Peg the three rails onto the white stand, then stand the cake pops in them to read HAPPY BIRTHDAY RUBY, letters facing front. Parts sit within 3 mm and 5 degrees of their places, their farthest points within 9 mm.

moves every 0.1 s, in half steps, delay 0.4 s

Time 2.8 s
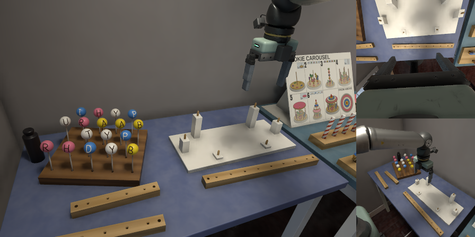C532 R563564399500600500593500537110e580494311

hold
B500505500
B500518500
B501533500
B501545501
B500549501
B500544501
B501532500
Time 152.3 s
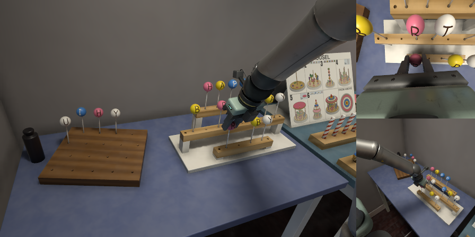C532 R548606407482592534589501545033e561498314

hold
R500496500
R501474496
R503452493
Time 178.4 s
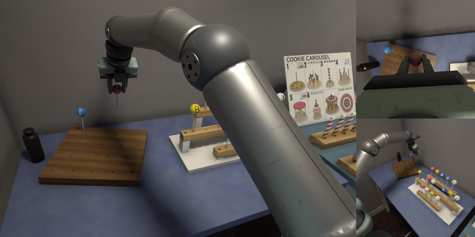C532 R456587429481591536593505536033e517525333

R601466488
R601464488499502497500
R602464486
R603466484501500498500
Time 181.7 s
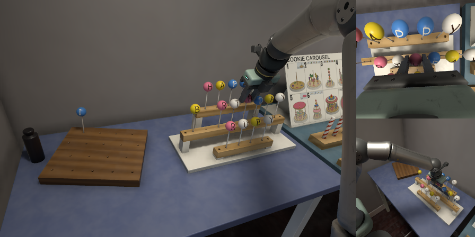C532 R566592432487592536593499536033e563506327

R501504498500500500506
hold
hold
hold
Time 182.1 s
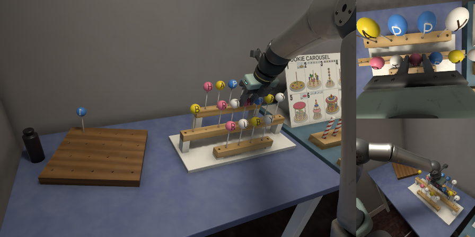C532 R566595432487592537593499536033e563506328

R500494500
R501474496
R504452491
R496440488500502500500
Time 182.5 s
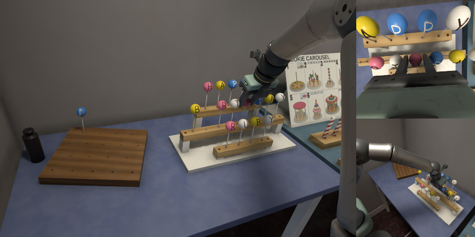C532 R566596432487592537593499536039e564506328

R484440487
R455446483502502501500
R428456481504504501500
R407468481504504501500
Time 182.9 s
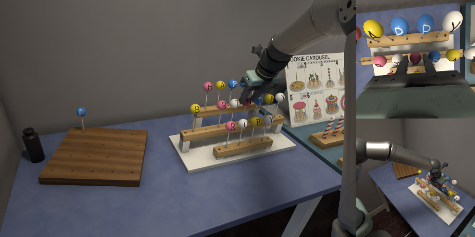C532 R566590431487592537593499535039e563505325

R400480482506504502500
R397488484506506502500
R395494483506506502500
R393502484506506502500
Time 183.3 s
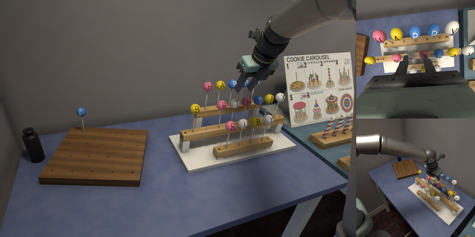C532 R557578427487591538594499533039e560500318

R393506484507506503500
R394510485507506503500
R397512484507506503500
R396512485507508503500
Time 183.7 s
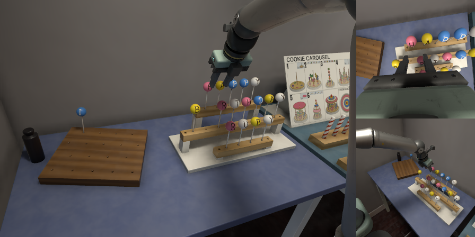C532 R534575424488590543596499529039e552498312

R394514487507508503507
R396516487507506503500
R396518485507506505500
R396518485509508504500e433520491
